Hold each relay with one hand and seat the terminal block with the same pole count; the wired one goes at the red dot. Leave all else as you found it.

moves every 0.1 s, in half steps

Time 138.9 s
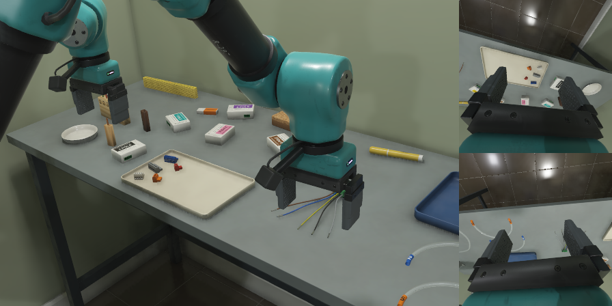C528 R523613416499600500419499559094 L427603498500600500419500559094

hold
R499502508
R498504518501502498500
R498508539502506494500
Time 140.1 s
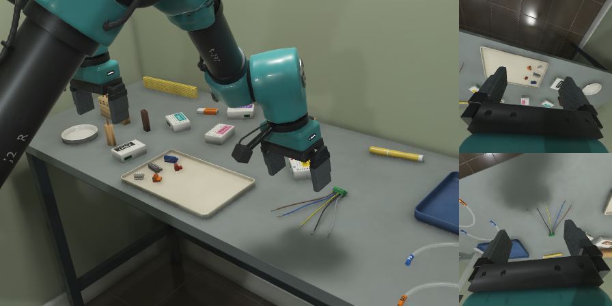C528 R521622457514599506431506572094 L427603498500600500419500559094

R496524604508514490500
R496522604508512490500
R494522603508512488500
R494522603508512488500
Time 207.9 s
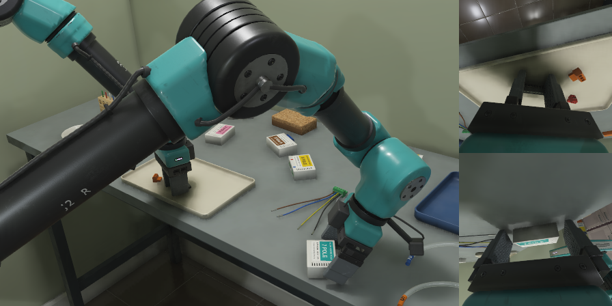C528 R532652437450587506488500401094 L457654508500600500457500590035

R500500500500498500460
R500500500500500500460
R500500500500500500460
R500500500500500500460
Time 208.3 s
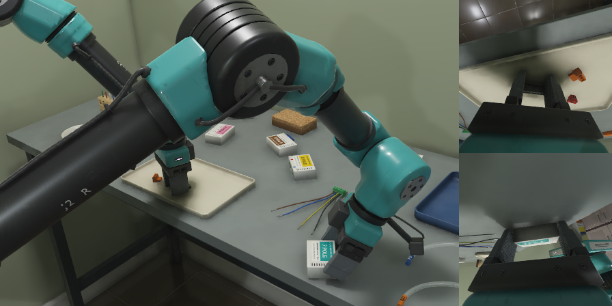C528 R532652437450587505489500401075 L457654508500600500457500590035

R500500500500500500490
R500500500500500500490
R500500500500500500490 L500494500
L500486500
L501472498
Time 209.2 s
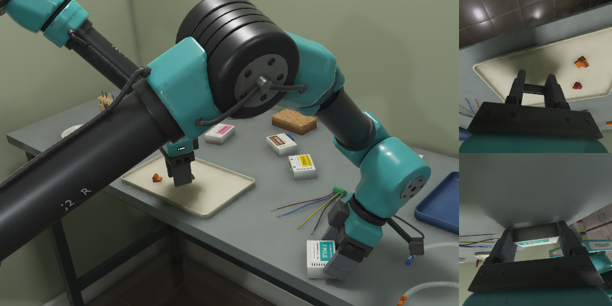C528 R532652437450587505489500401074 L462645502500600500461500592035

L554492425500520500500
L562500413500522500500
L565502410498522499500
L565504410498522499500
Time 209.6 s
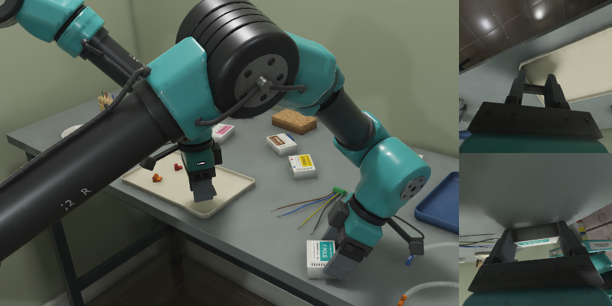C528 R532652437450587505489500401074 L475645483500600500477500597035

L565504410500522500500
L566504408500524500500
L566504408500524500500
L566504408500522500500
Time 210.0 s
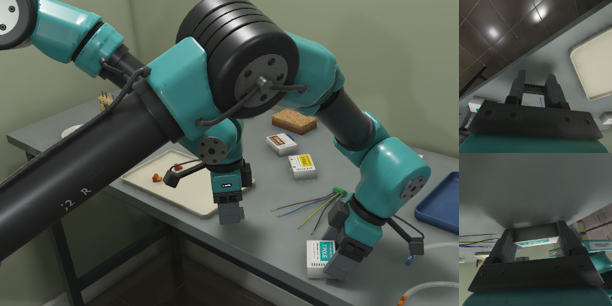C528 R532652437450587505489500401074 L488646466500600500492500600035

L565504412501522498500
L565508418499520497500
L560514431498518499500
L550520449500512500500
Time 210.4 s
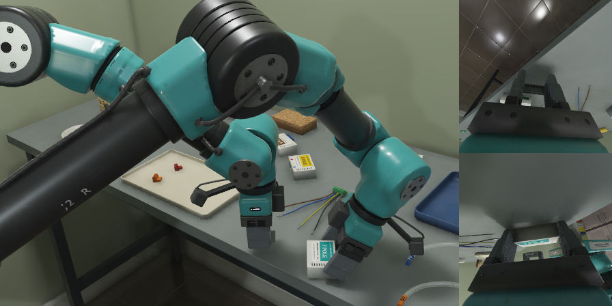C528 R532652437450587505489500401074 L503648447500600500509500600035

L540522467500508500500
L529520482
L519514494
L508508501
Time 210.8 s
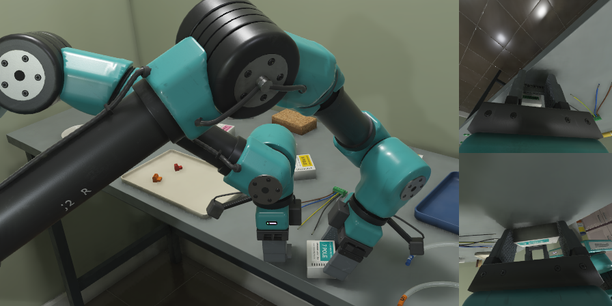C528 R532652437450587505489500401074 L509652443500600500511500599035

hold
hold
hold
hold
L507502498
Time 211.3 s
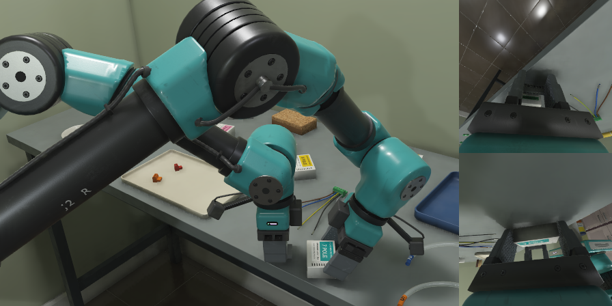C528 R532652437450587505489500401074 L509652444500600500511500599035

L513504498
L518508495502500501500
L522508497
L520506496
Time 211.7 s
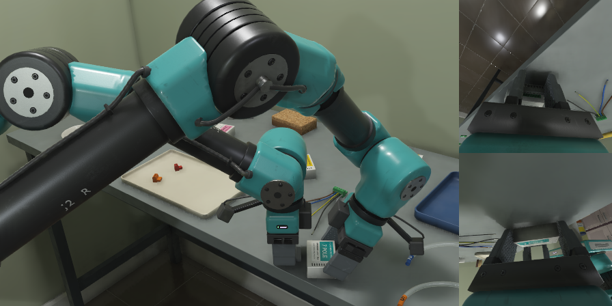C528 R532652437450587505489500401074 L513653443500600501511500599035

L513502498
L509500499
L506500500
L506502500
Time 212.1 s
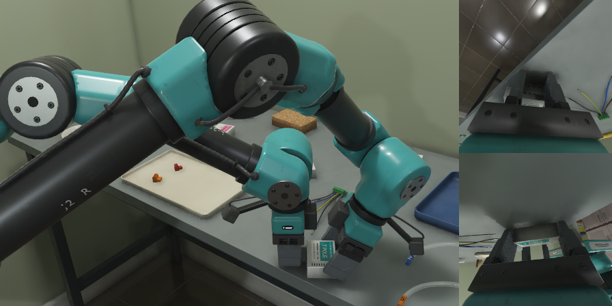C528 R532652437450587505489500401074 L515653443500600501511499599035

L504500499
L503500499
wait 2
R497500501 L502500501
L501500503
hold
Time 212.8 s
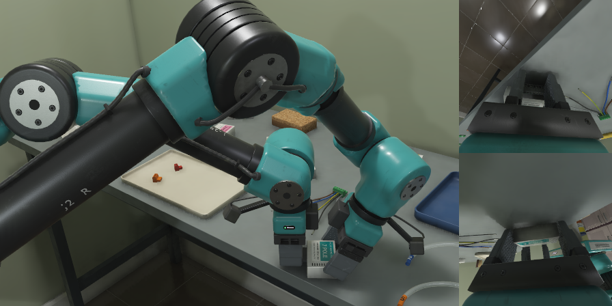C528 R532652437450587505489500401074 L516654443499600500511500599035

L501500503
L501500503
hold
L501500503
hold
R496500499
L504500499501500498500
R496502501
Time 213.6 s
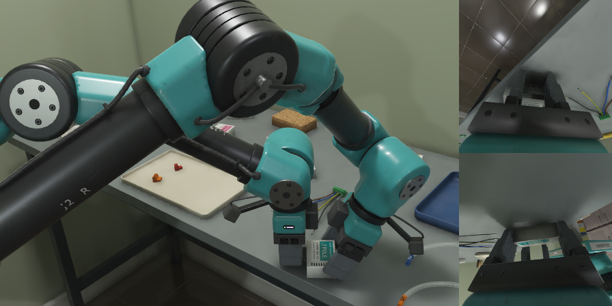C528 R532652437451587505489500401074 L516654443500600500511500599035

R494502500 L507500498
R491502501501498503500 L507500498499498496500
L509500499
hold
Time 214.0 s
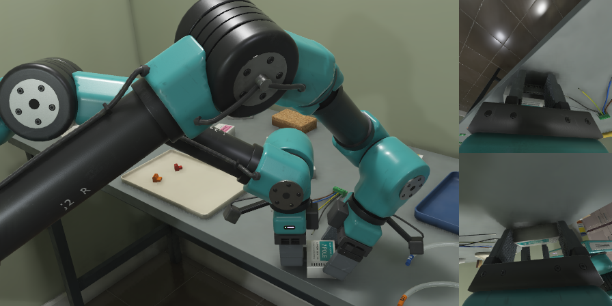C528 R532652437451587505489500401074 L516654443500600500511500599035

hold
hold
R489504501501498504500 L509502499499500496500
R487504502 L513502498
R484504503 L515502499500500494500
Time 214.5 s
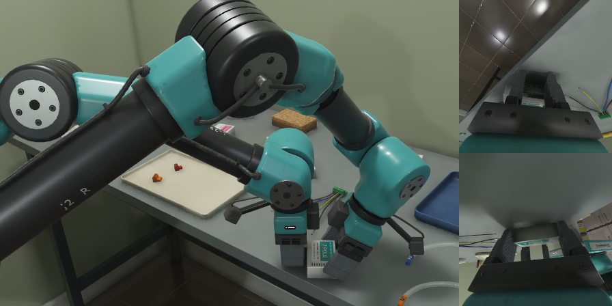C528 R532652437451587505488500401074 L517654443501600500511500599035

R482504503 L515502499
R480506502502496507500 L518502497500500494500
R478506503 L520502498
L520504498500500494500
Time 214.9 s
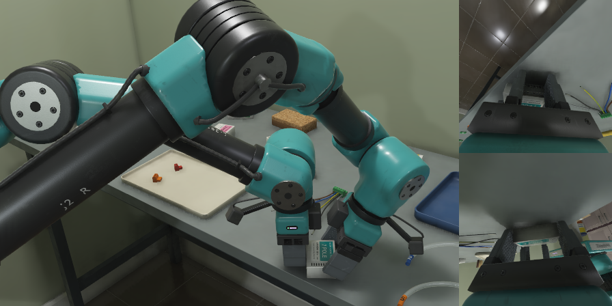C528 R532652437451587505489500401074 L518654442502600500511500599035

R478506503 L520504498
L518502497500500494500
hold
hold
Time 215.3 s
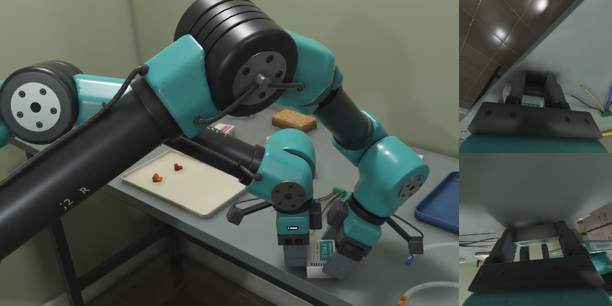C528 R532651437451587506488500401074 L518654442503600500511500599035

R484506503 L513500498501500498500
R491506501501498504500 L509498499499500502500
R496504501 L504498499499500502500
R499502502500500500500 L500498500499500502500
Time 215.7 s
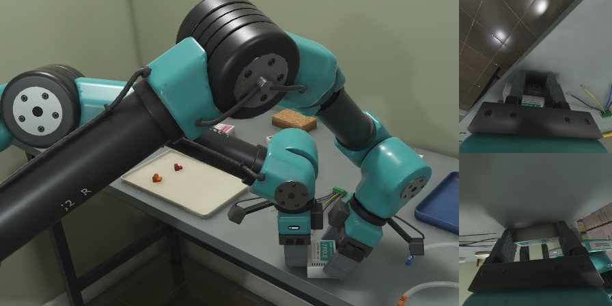C528 R532652437450586506489500401074 L518654443501600500511500599035

R502502501501500498500 L498500499
R504502499 L496500499501500503500
hold
hold
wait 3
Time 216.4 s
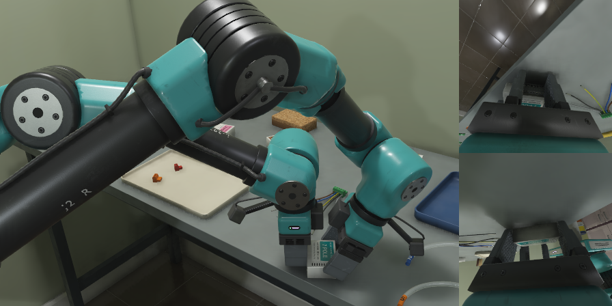C528 R532652437449586506489500401074 L518654442501600500511499599035

R502500501 L498500499500500500510
L500500500500500500509
R500502500
R500502500 L498498499
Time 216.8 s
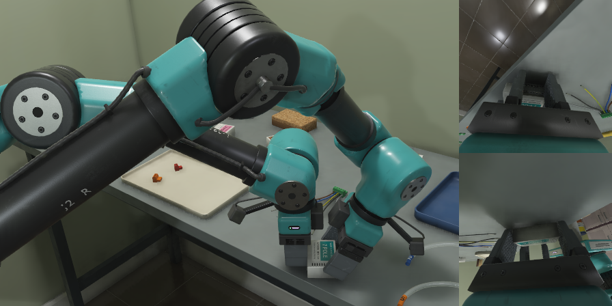C528 R532652437450586506489500401074 L518654443501600500511500599035

L494494500
L489490501
L482482505500502500500
L473474512501504498500
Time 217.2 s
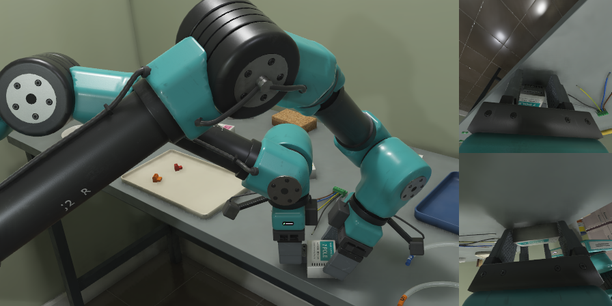C528 R532652437450586506489500401074 L516652443501600500512499599044

L465472531505512497500
L465478550509522499504
L465484575512534495500
L470490593516542495500
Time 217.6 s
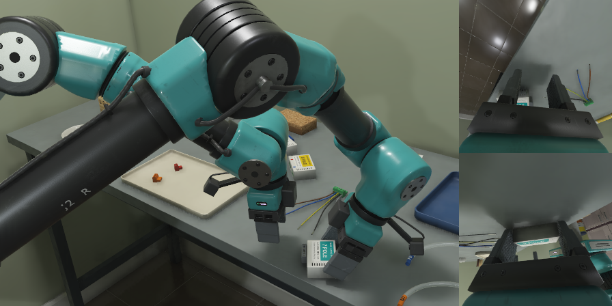C528 R532652437450586506489500401074 L507646456505600507531492595048

L470492606520548496500
L472494606522550497505
L470494610521550499500
L470494610523550499500
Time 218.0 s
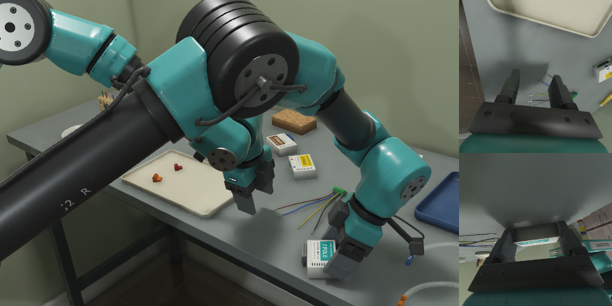C528 R532652437450586506489500401074 L501645480512597520564477574053

L470494610525550502500
L470494610527548502505
L470494612528548505500
L470494610527548507500
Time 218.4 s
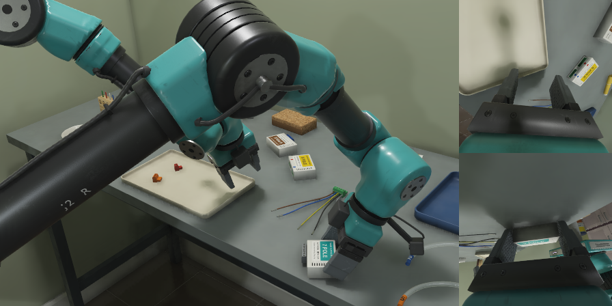C528 R532652437450586506489500401074 L494644504519593533586468540058

L473494609529546507500
L470494612529546507504
L471494608530544510500
L470492612532544512503
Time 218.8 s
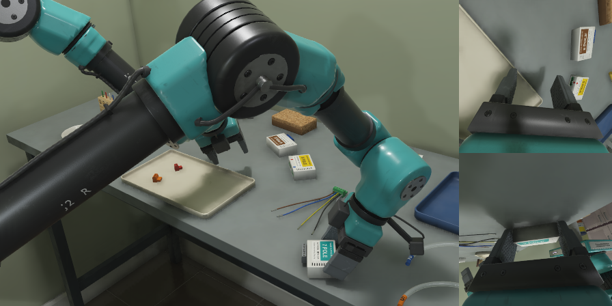C528 R532652437450586506489500401074 L488643525525586544595470506062

L470492612531544514500
L470494612533542515500
L472496606533540515500
L473496603533536515504
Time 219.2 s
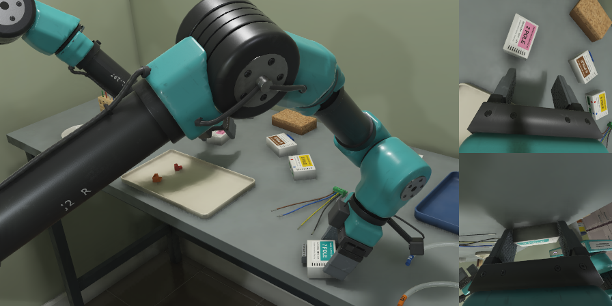C528 R532652437450586506489500401074 L481641552532577556593487465069

L475500589527530513500
L483508566522524511500
L491510541515514507500
L495510522507506504500
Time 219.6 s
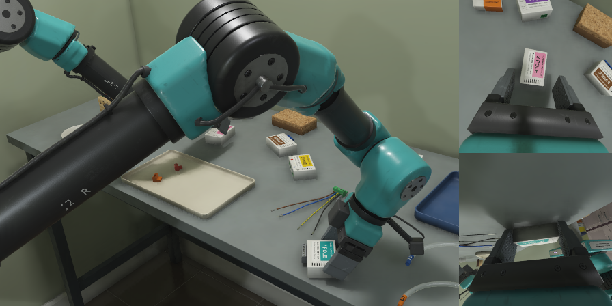C528 R532652437450586506489500401074 L478643564535571561587500451069

L498504508
hold
hold
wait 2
R504494499 L502504501
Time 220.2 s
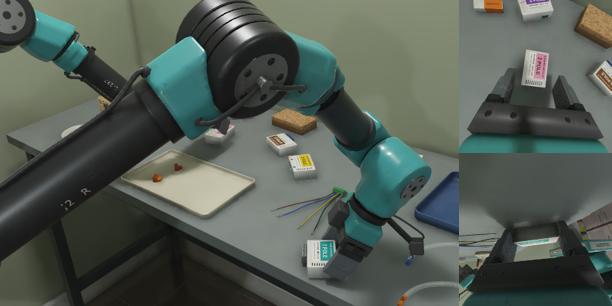C528 R532652437450586506489500401074 L477643565535571561587500450069

R508486501 L503508503
R511474504499502497500 L503518505
R512466508497506497500 L503526505500498500500
R507462525495514496500 L501528503
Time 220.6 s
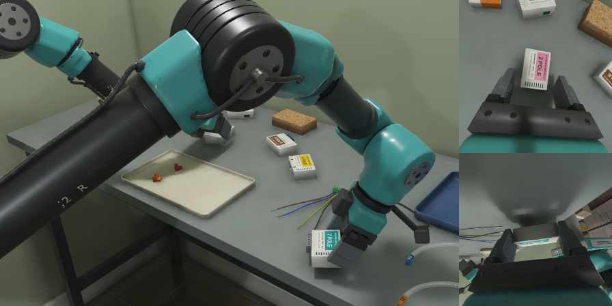C528 R535646438452588506485499401074 L478647566534571561587500451069

R498466546492526491500 L502526501
R483476570488540486500 L500522500
R472488587484550484500 L501514498
R465494600485558482500 L500506500
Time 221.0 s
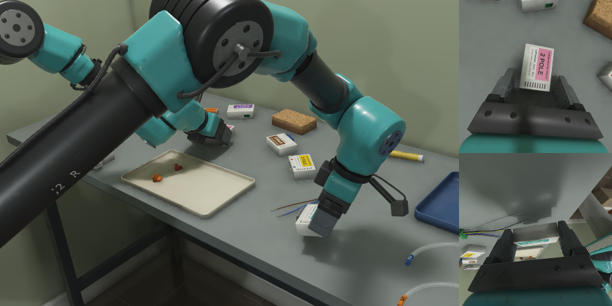C528 R530641455464593510455492411074 L478651566534571562587500451069

R462496603489562482500 L500502500500500500460
R460496605493562483500 L500500500500500500460
R462496603495562484500 L500500500500500500460
R463494601496562486500 L500500500500500500460
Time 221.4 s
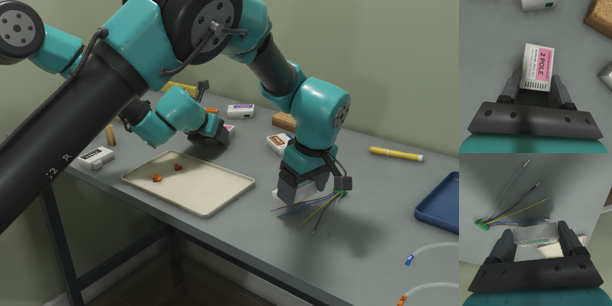C528 R522641477483597517418495442074 L478651566534571562587500451050

R461494599500562487500 L500500500500500500460
R464496598504560489500 L500500500500500500490
R466496592506556489500 L500500500500500500490
R468496586508554490500 L500496500500500500490
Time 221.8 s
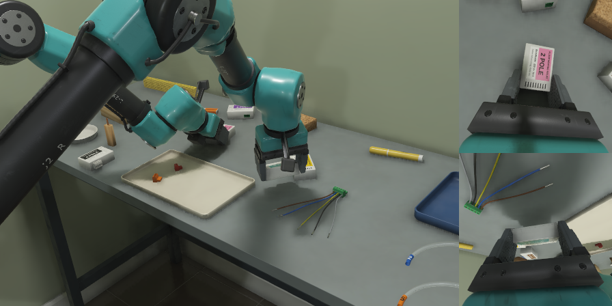C528 R514640497499598522402503483074 L478651566534571562587500451049

R468494584509552490500 L500492500
R469496582511550493500 L500486500
R470496581513550494500 L499480502
R472494579515548494500 L499472504
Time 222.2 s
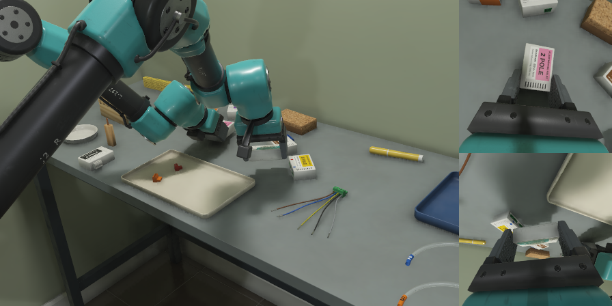C528 R507639515514595527403508521074 L478648566534571562587500451049

R470496581517548493500 L497470510500502500500
R471496581517550493500 L493470521
R468496584519550494500 L491470535501504498500
R471500583522548497500 L486478554500506500500
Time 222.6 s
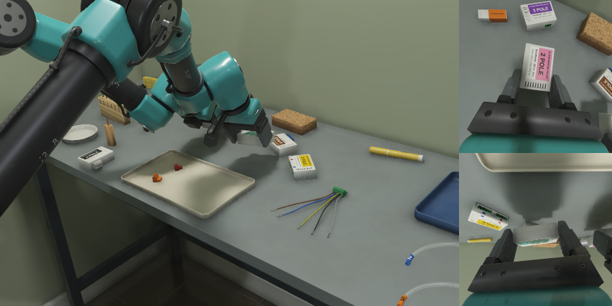C528 R501638533529591531418507556074 L476642572536571561586500449049

R471506581524546497500 L481486572500508500500
R478520562520536496500 L482492582501510498500
R484534543514524496500 L484494589501510498500
R494544523507514498500 L490498587500510500500
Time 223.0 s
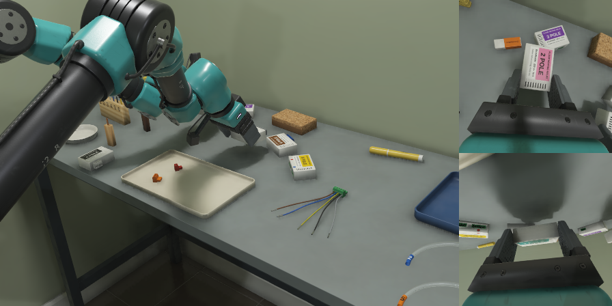C528 R496643545538586534433500575074 L473640590540571558582499443049

R499546508 L494500582502508501500
R502538501 L498504571502508501500
R501526498 L500502557502506501500
R501518498 L505502548502506501500
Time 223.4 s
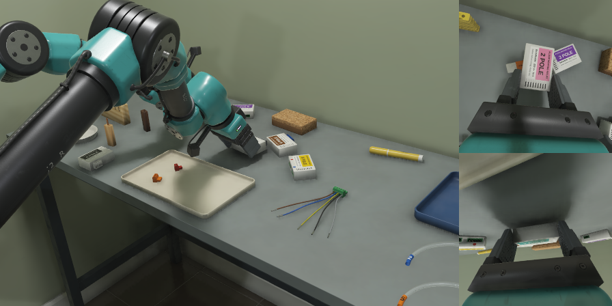C528 R496650546539586534434500575074 L472641604544571556579500438049

R501514498 L507506538500506500500
L509506530500504500500
R500502500502500501500 L508504520
R499500502502500501520 L508504509500502500500
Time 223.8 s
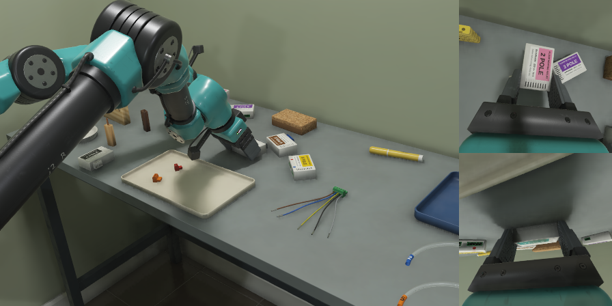C528 R496652546539586534434499575074 L473642610545571554577500436049

R500500500
hold
hold
hold
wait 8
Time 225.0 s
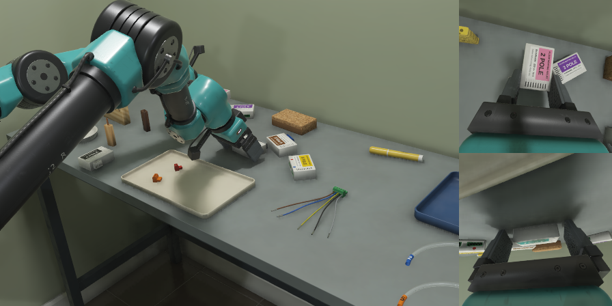C528 R496652546539586534434499575094 L474642610546571554576500435049

hold
R500494500 L500504500
R500486500 L499510502
R500474500498498499500 L499518502
R500466500 L499522502
